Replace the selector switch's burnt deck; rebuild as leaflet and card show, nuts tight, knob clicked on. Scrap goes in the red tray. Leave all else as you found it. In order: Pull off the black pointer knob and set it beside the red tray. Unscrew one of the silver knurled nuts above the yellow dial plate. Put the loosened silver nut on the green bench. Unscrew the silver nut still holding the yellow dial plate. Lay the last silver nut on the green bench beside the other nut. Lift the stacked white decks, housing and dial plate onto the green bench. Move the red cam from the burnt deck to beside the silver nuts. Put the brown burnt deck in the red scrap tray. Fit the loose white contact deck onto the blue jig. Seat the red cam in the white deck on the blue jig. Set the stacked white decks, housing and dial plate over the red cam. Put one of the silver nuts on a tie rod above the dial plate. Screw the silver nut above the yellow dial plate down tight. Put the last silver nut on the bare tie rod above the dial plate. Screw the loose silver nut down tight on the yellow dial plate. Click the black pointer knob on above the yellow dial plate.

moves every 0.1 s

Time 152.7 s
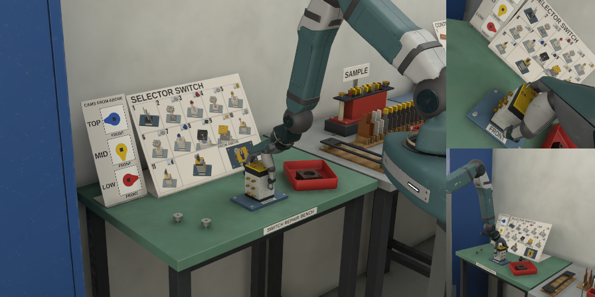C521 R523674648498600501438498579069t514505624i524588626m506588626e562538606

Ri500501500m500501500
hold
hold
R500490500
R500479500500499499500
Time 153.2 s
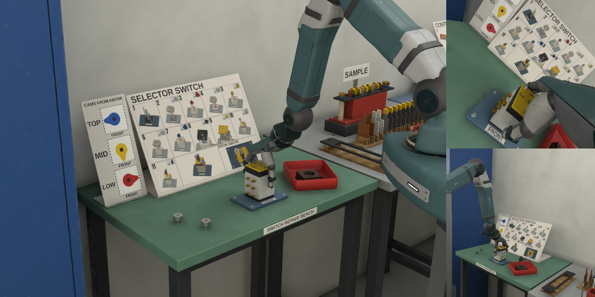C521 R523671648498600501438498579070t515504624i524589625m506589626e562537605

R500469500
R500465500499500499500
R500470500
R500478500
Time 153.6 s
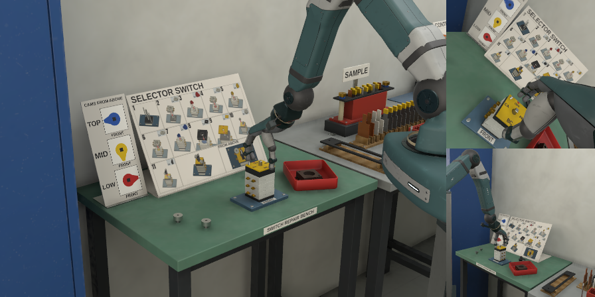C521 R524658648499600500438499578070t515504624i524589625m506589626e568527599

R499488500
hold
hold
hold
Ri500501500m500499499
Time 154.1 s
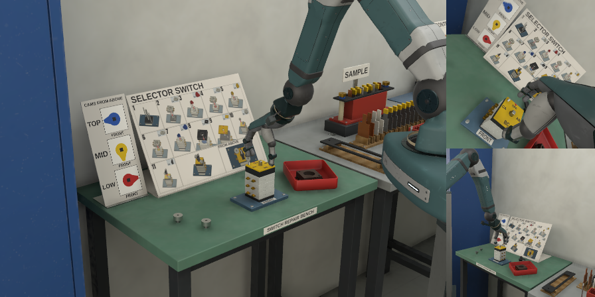C521 R523656648499600500438500578070t515504624i524589625m506589626e569525597

Rt500496501i498505501m500487497
Rt500490500i495511500m499465480
Rt500487499i493513498m500460462
Rt500488498i494510497m500471459
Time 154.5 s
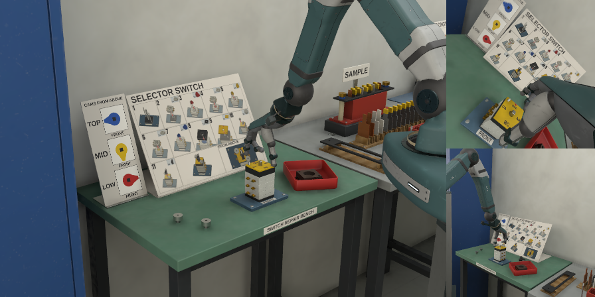C521 R523656648499600500438500578068t515493624i518602625m505549596e569525597

Ri496505498m501489474
hold
Rm500499494
Rm500500495
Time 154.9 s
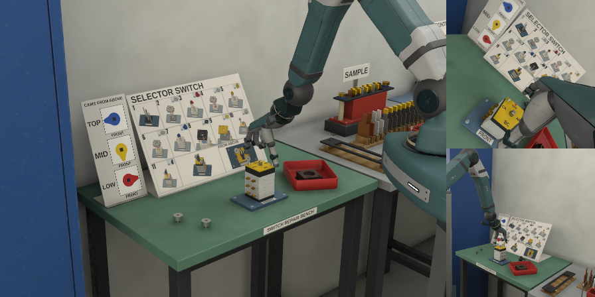C521 R523656648499600500438500578072t515487623i515605623m506543577e569525597

hold
hold
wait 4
R495498494500498500500t500516502i500483502
R489497487500496500500t500517502i500481502
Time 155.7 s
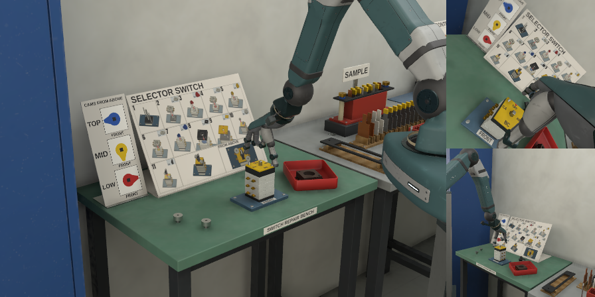C521 R523656647499600500437500578066t515491624i515601624m506544574e569524597

R480503477500493500500t500514501i500484501
R473510468500490500500t500509499i500488500
R469515463500489500500t500509499i500488500
R467517461500488500500t500512500i500489500
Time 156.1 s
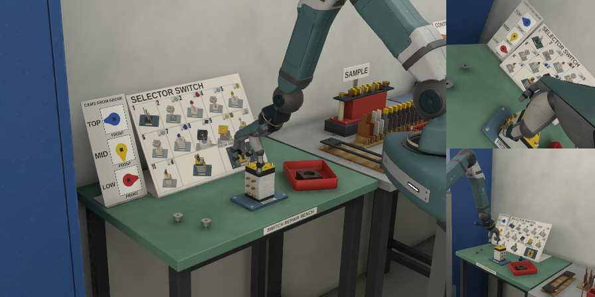C521 R512659635500600500428500569038t515509624i515580625m506544574e562526593

R466518461500488500500t500512500i500495500
R466517460500489500500t500501500
R466517460500489500500t500504499i500492499m500500499
R467519461500489500500t500503500i500498500m501500500
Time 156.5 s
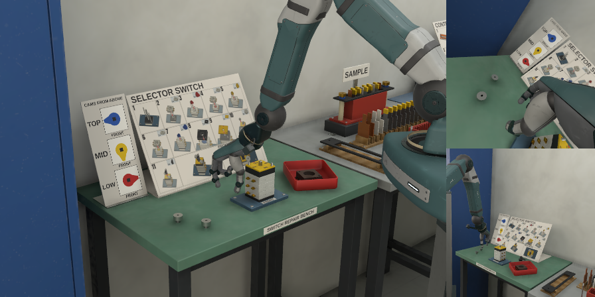C521 R498667619500600500417500555027t515516624i515573625m506543574e551532588

R469522464500490500500m500500501
R474523469500492500500t500503500i500497500m500500501
R483521480500495501500t500501500i500501500
R492517490500498501500i500501500
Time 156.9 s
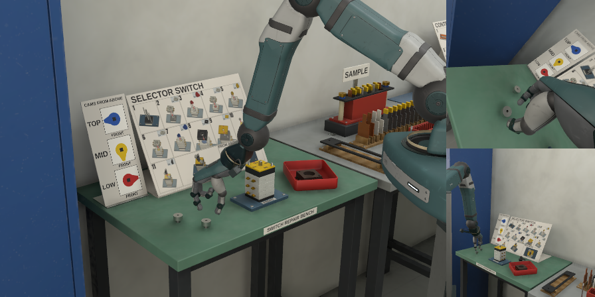C521 R487676608500600500411500545021t516521624i515571625m506543574e542541584

R497510496
hold
hold
R501500499
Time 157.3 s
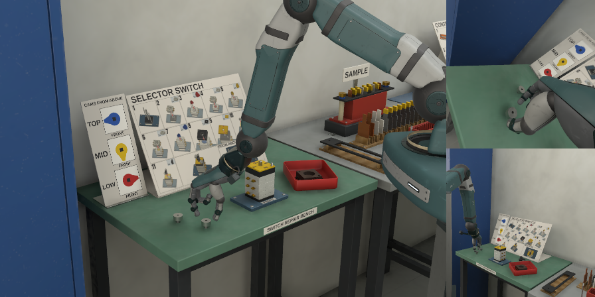C521 R487679607500600500410500545022t516521624i515573625m506543574e540543584

R501501499
R500505500
R499510500
R499511500
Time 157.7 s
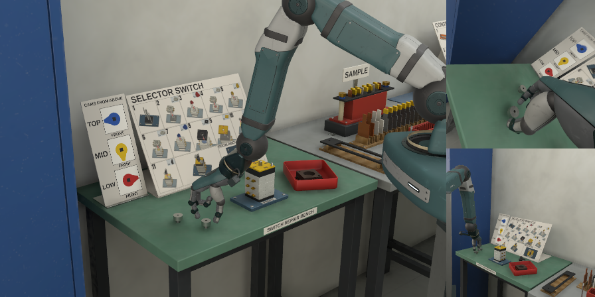C521 R487681606500600500410500545022t516521624i515573625m506543574e539545585

R500509500
R500505500
R500502500
hold
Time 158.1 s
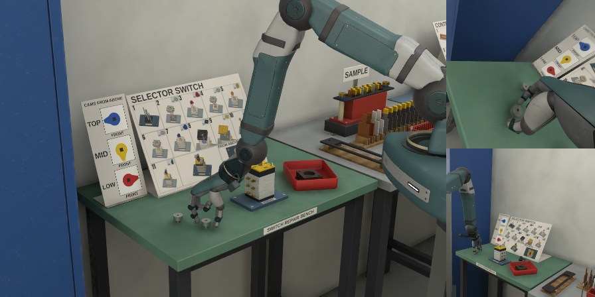C521 R487684606500600500410500545022t516521624i515573625m506543574e538547585

hold
Rt500506500i500494500
Rt500512500i500488500
Rt500511500i500489500
Rt500503499i500496499m500500499
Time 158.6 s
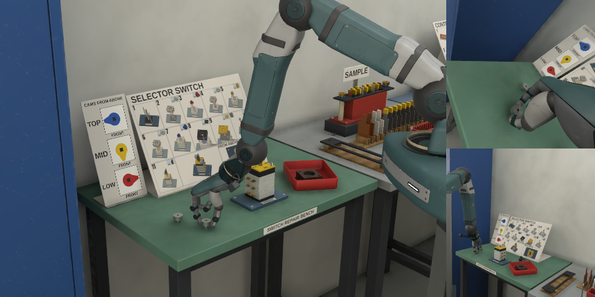C521 R487684606500600500410500545010t516529625i515564626m506543574e538547585

Rt500506498i501494498m500500497
Rt500508497i501492497
R500499500m500500497
R500496500i501492498m500500497
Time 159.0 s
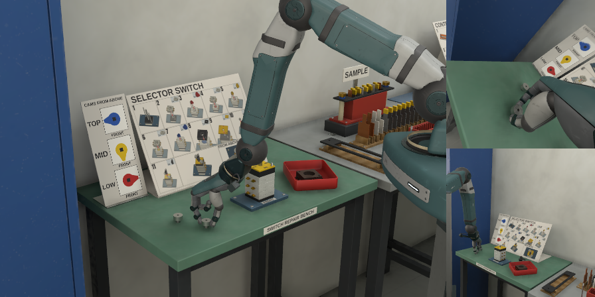C521 R487684606500600500410500545009t515530624i515563625m506544571e538547585

R500492500m500500497
R500488500m500500497
R500487500
R500492500m500500497
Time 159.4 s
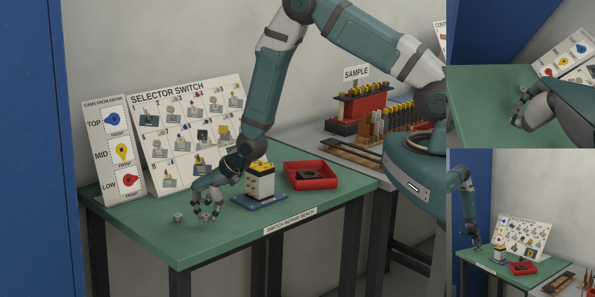C521 R487679606500600500410500545009t515530623i515563625m506544568e540543584

R500497500
Rt501508499m500500497
hold
R501499501
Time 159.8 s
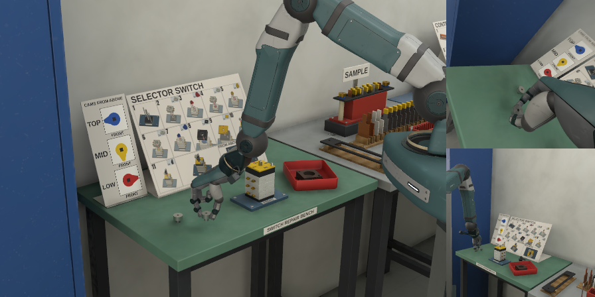C521 R487679606500600500410500545009t515530624i515563625m506544564e540543584

R504495506500502500500m500501498
R509490514500504500500
R515483523500506500500
R520478530500508500500
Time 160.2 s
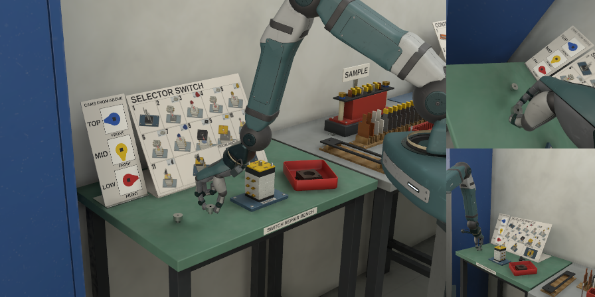C521 R490675612499600500413499549009t516530624i515563625m506545563e544539586

R524475535500509500500
R525473537500510500500
R525473538500510500500
R525473538500510500500
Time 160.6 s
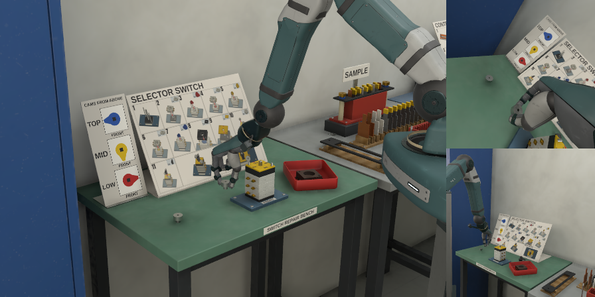C521 R500663627499600500421499561009t516530624i515563625m506545563e554530590

R526473538500510500500
R526474538500509500500
R525479538501509500500
R523487535501508500500
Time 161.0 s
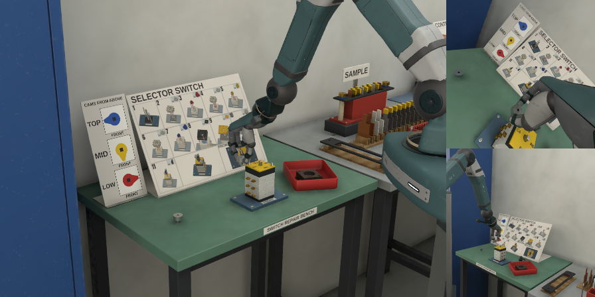C521 R511653642499600500430499572009t516530624i515563625m506545563e565524593

R516500523500506499500
R508509511
R503509504
hold
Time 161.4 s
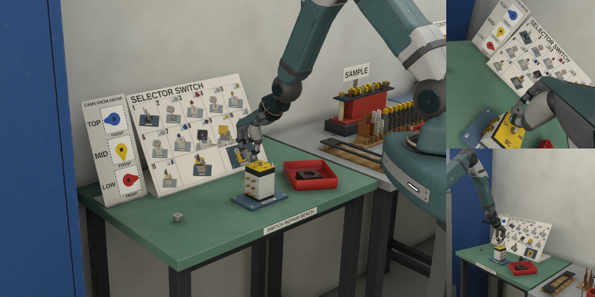C521 R515655648500600500434500575009t516530624i515563625m506545563e566525596

R501500501
hold
R500501500
R500502500
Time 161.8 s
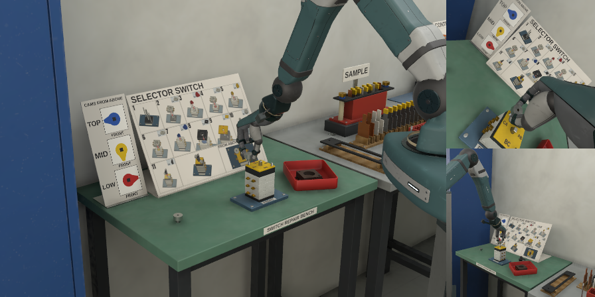C521 R516655648499600500434499575009t516530624i515563625m506545563e566526596

R501504501499501500500
R501505501
R500505501
R500504500
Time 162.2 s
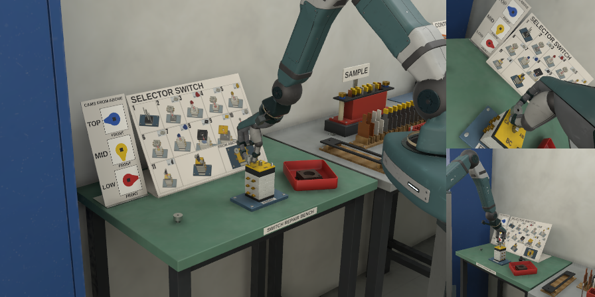C521 R516657649500600499435500576009t516529624i515563625m506545563e566527597

hold
hold
R501501501498505503500
R501501501495511506500
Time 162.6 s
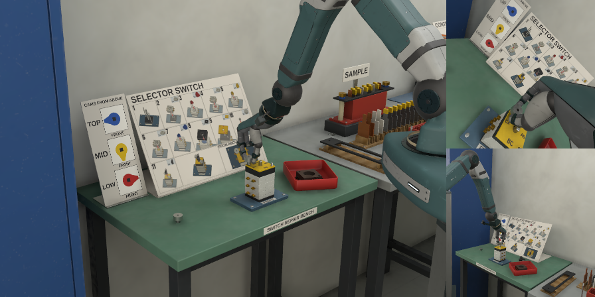C521 R516657648498600499437500578009t516529624i516563625m506545563e566527598

R502501501493518511500
R503501501491523515500
R504501501491526518500
R504502501492525520500
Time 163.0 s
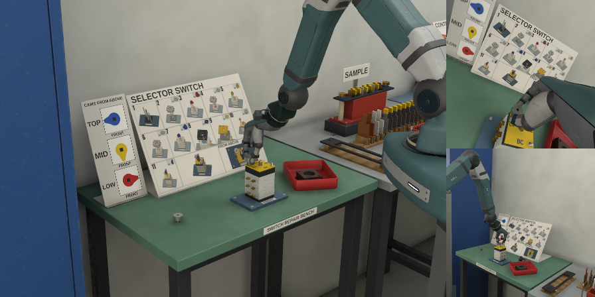C521 R516657648476597491464500593009t515529624i516563625m506545563e566527599

R504502500495520517500
R503501500496515514500
R502498500498509509500
R501496500499504504500
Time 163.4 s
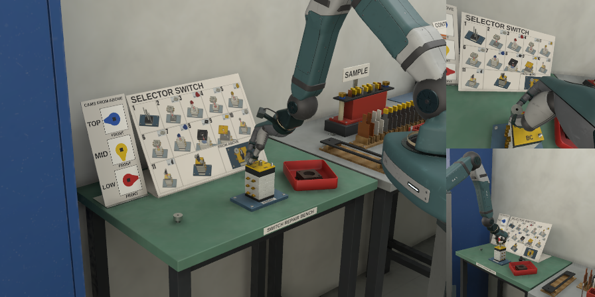C521 R516657648455589494487500599009t515529624i516563625m506545563e566529600

hold
R500497501
hold
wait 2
R500500500t503510497i501494498
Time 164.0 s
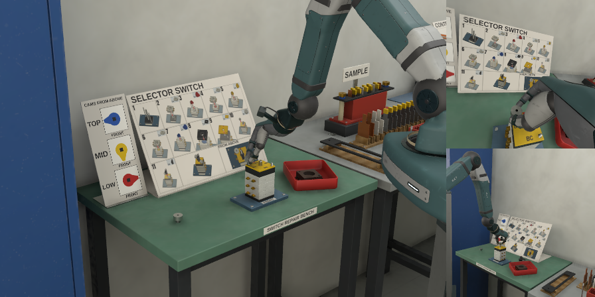C521 R516657649454589494488500599010t514529625i516563625m506545562e566529600

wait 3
Rt502506499i501496499
Rt500501500i500499500
Rt500498500i500502500
Rt500497500i500504500
Rt501493500i500508500m500500502
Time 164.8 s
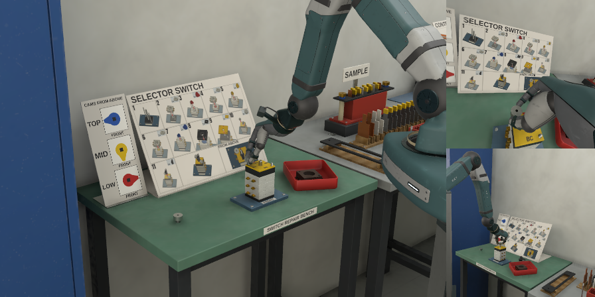C521 R516656649454588494488500599014t514526624i516566625m506545563e566529600

Rt501492500i500509500m500499506
Rm500498507
Rt500497500i499503500m500499507
Rm500500506
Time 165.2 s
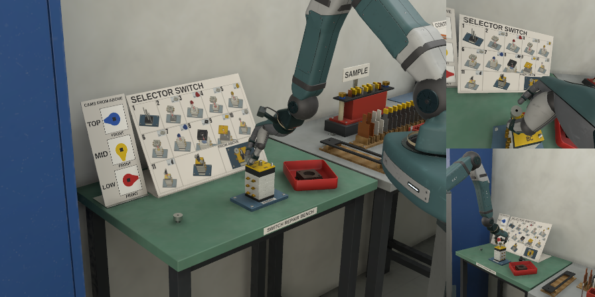C521 R516656649454588494488500599024t515519624i515574625m506543571e566529600

hold
R500500500500499499500
R500499500502496496500t500501500
R499498499504491492500
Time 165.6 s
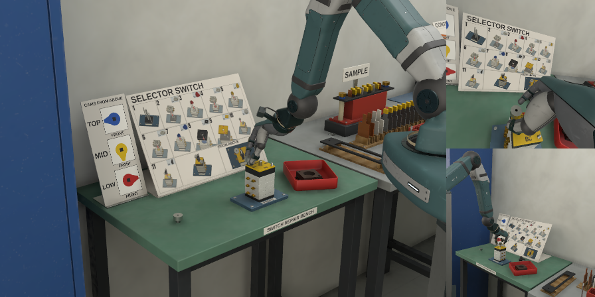C521 R516656649458590494483499599024t515519625i515574625m506543574e566528600

R498498499506486488500
R497500499507481485500m500500501
R497501499508479483500
R498501498507478483500
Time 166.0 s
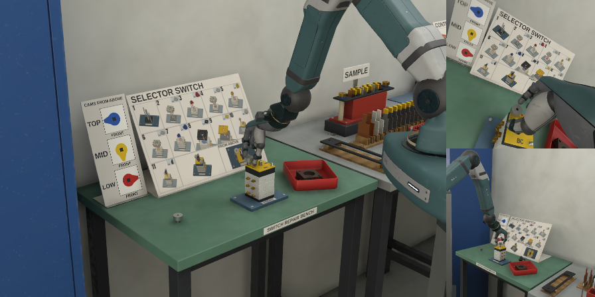C521 R516657648481598495456496590024t515519625i515574625m506543574e566527598

R498500498507479484500
R498500498506481487500
R498500499504486491500
R498500499502492494500
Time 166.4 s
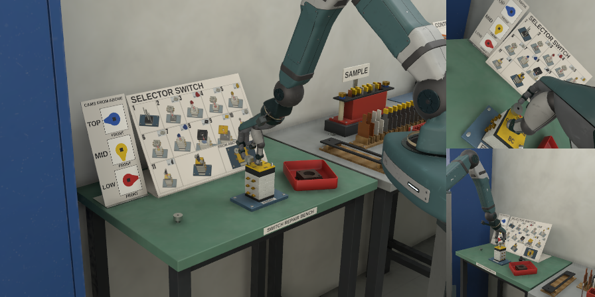C521 R516657648499600499435500576024t515519625i515574625m506543574e566527597

R499500499501496498500
hold
R500500500500500500500
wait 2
R510499498500502500500
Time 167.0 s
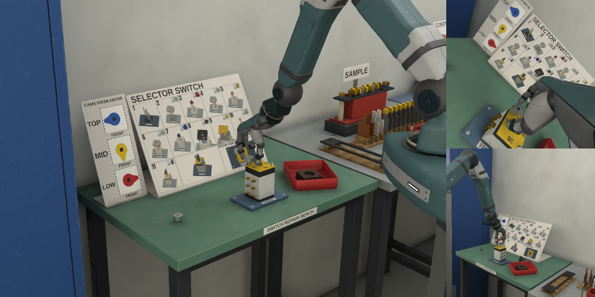C521 R516657648500600500434500575024t515519625i515574625m506543574e566527597

R519498496500503500500
R520499494
R515500492500501500500
R509500489i501496500
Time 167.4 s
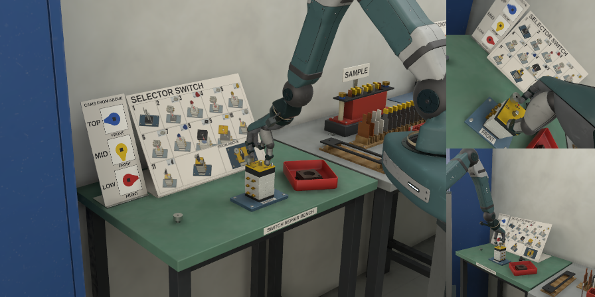C521 R523657645500600500436500577025t515519625i514576625m506543574e568524596

R504500488500499500500
R498501487500498500500i501496500
R492501487500497500500i502496500
R485501489500496499500i502498500
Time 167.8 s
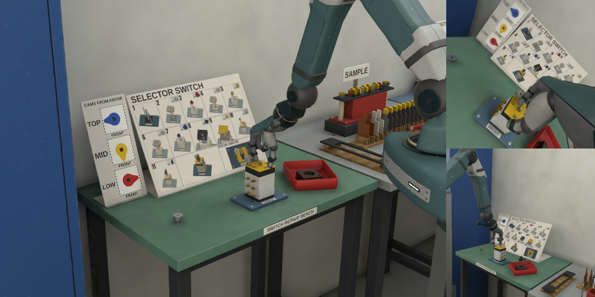C521 R524656641499600500435499576023t515519625i514571625m506543574e568523595

R481501494500496499500
R481501502500497500500i501504501
R484501508i500506501
R490501510500500500500i500508501
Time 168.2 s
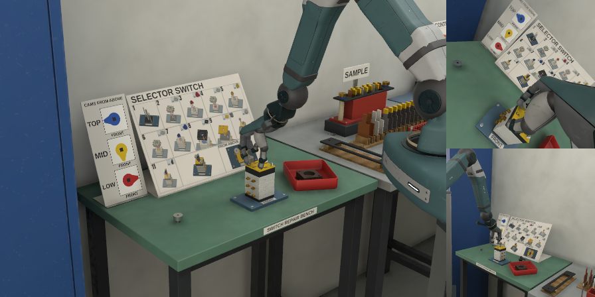C521 R517657641500600500432500573022t515520625i517569625m506543574e566525594

R497500511500501500500i499508501
R504499512500503500500
R509500511500503500500i499503500
R512500508500503500500
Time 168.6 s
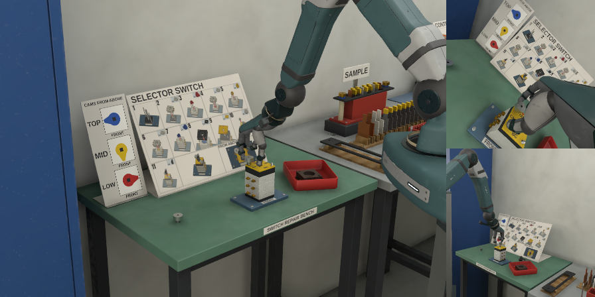C521 R518657645500600500434500575026t515520625i516579626m506543574e566526596

R514500505500503500500i498498499
R514500500i499496499
R513500495500501500500i499495499
R510500490i500495500
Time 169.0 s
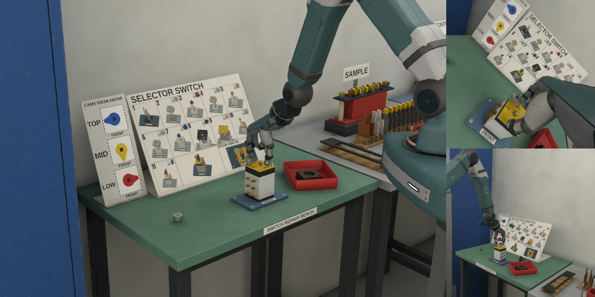C521 R523657645500600500436500577026t515519625i514578625m506543574e568524597

R505500488500499500500i501494500
R498501487500498499500
R491501488500497500500
R485501490500496500500
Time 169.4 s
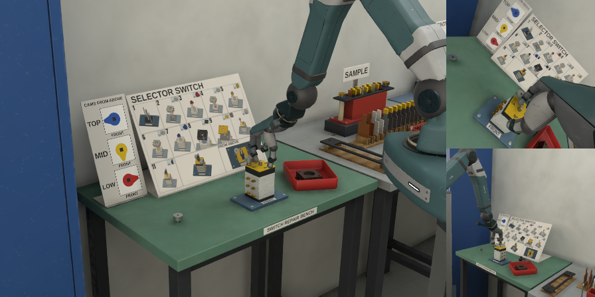C521 R524657641500600500435499576022t515519625i514570625m507543574e568523595

R481501495500496499500i501502500
R481501502i501505501
R484501508500499500500i500507501
R490501510500500500500i500509501
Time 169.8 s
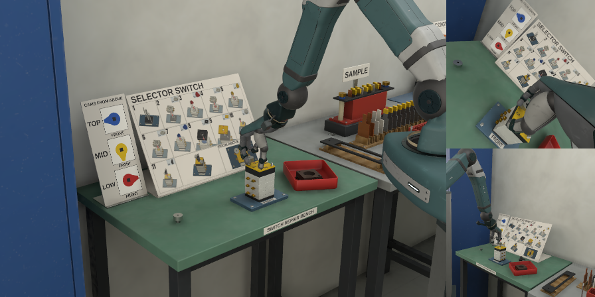C521 R517657640500600500432500573021t515520625i516569625m506543574e565525594

R497500511500501500500i499508501
R504499512500503500500i499507501
R509500511500503500500
R512500508500503500500
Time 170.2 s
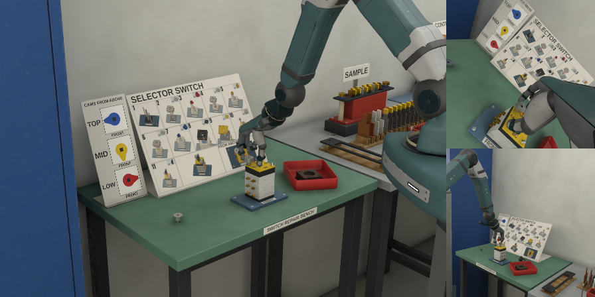C521 R518657645500600500434500575027t515520625i516580626m506543574e566526596

R514500505500503500500i499497500
R514500500500502500500i499496499
R513500495i499494499
R509500491i500494499
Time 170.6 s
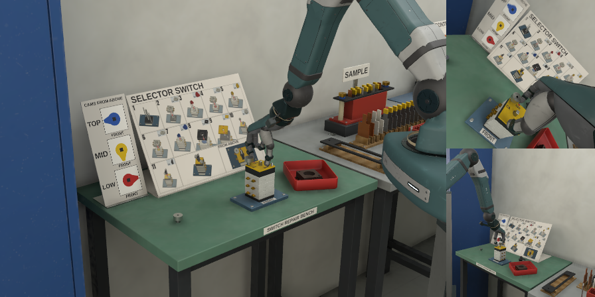C521 R523657645500600500436500577026t515519625i514579625m506543574e568525597

R505500488
R498500487500498500500i501495500
R492500488500496500500i501497500
R485501490500496500500i502499500
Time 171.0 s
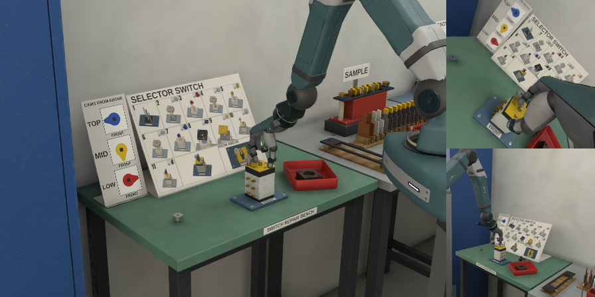C521 R524657641500600500434500576023t515519625i514571625m507543574e568523595

R481501495500496500500
R481501502i501505501
R484501508i500507501
R491500511i499508501
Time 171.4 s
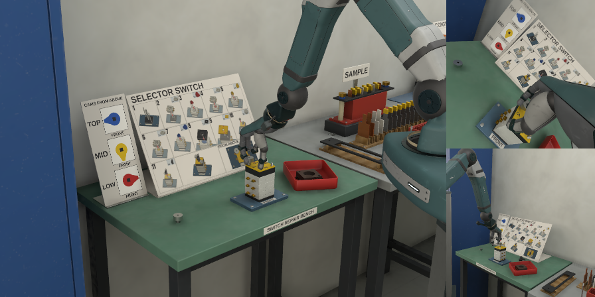C521 R517657641500600500432500573022t515520625i516571625m506543574e565525595

R498500511500501500500i499506501
R504500511500502500500i499504501
R509500511500503500500i499502500
R512500509500504500500i499500500
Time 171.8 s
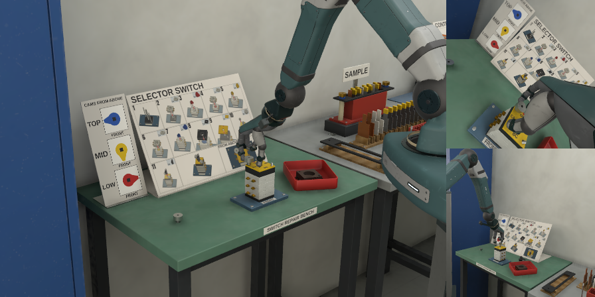C521 R518657645500600500434500575026t515520625i516579626m506543574e566526596

R514500505i499497499
R514500499500502500500
R513500494i500495499
R510500491i500494500
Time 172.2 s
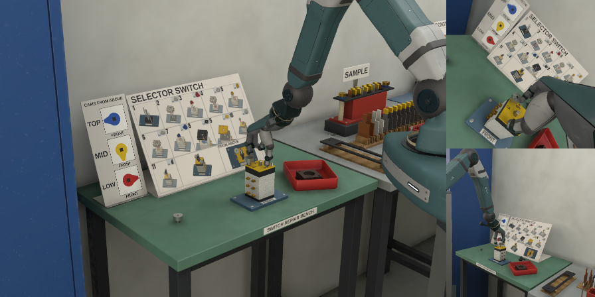C521 R523657645500600500436500577026t515520625i514579625m506543574e568525597

R505500488i501494500
R498500486500498500500i501494500
R492500487500496499500i502494500
R485501490500496499500i502497500
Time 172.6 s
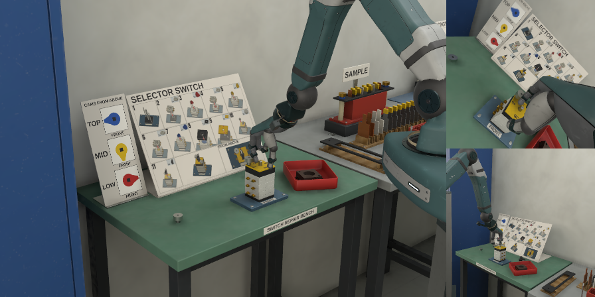C521 R524657641500600500435500576022t515519625i514571625m506543574e568523595

R481501495500496500500
R481501502i501504500
R484501508i500506501
R491501510i499508501
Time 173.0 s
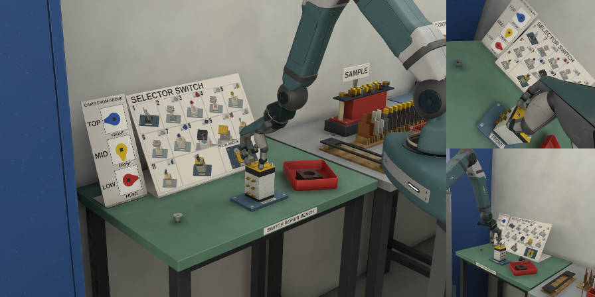C521 R517657641500600500432500573021t515520625i517568625m506543574e565525595

R497500511500501500500i499508501
R504500512500502500500i499507501
R507500512500503500500i498506500
R503500511
